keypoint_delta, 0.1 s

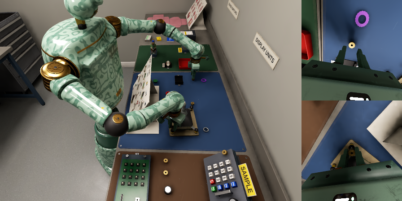R 78 778 553, 0 100 0, -79 0 62, 20. L 270 801 1029, -1 100 0, -1 0 -100, 33. Base. Camera 848, -4 71 70, 100 5 0

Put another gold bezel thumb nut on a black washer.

R500500500495500505504500497 L506505502501500499501500499 B500500500
